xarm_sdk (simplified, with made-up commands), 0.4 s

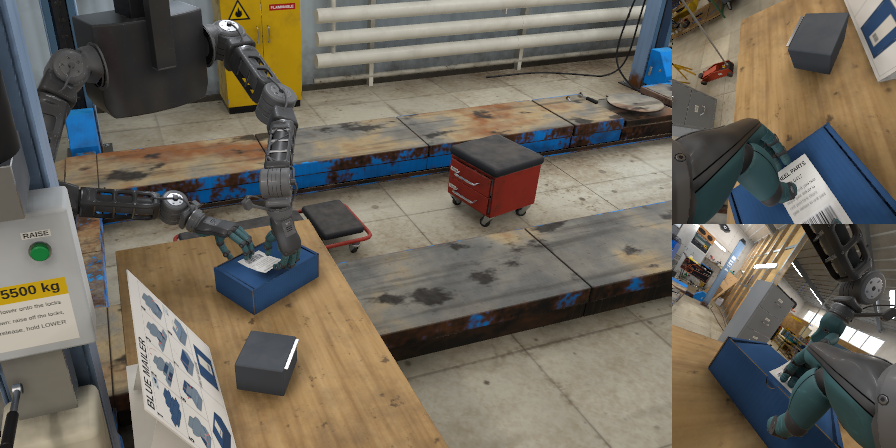R 482 -28 893, 41 25 -88, 76 45 48, 51, tips 15 14 125, 21 80 125, 4 80 126, -13 80 121. L 609 -7 936, -53 -4 -85, -84 -11 53, 26, tips 15 -26 124, 21 -67 125, 4 -68 125, -13 -68 122. Base. Camera 1798 -810 1879, -65 56 -51, 65 76 1
right.set_servo_cartesian([482.1, -27.7, 893.0, 151.5, -0.3, 120.9])
right.set_gripper_position(454)
right.move_thumb(14.5, 13.7, 124.6)
right.move_index(21.0, 79.8, 125.1)
right.move_middle(4.3, 80.2, 125.7)
right.move_ring(-12.6, 80.4, 121.5)
left.set_servo_cartesian([609.2, -6.8, 936.3, 148.1, 1.4, -83.8])
left.set_gripper_position(233)
left.move_thumb(14.7, -26.3, 124.4)
left.move_index(21.4, -67.3, 125.0)
left.move_middle(3.8, -68.0, 125.4)
left.move_ring(-12.6, -68.3, 121.9)
base.move(0.0, 0.0, 0.0)

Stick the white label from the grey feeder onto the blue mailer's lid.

right.set_servo_cartesian([481.1, -27.8, 890.5, 151.9, -0.4, 120.9])
right.set_gripper_position(441)
right.move_thumb(14.6, 14.4, 124.6)
right.move_index(21.0, 79.2, 125.1)
right.move_middle(4.2, 76.1, 124.7)
right.move_ring(-12.6, 80.6, 121.5)
left.set_servo_cartesian([627.1, -4.9, 955.4, 156.6, 1.3, -83.5])
left.set_gripper_position(229)
left.move_thumb(14.8, -26.2, 124.4)
left.move_middle(3.7, -68.0, 125.4)
left.move_ring(-12.6, -68.4, 121.8)
base.move(-0.1, 0.0, 0.0)
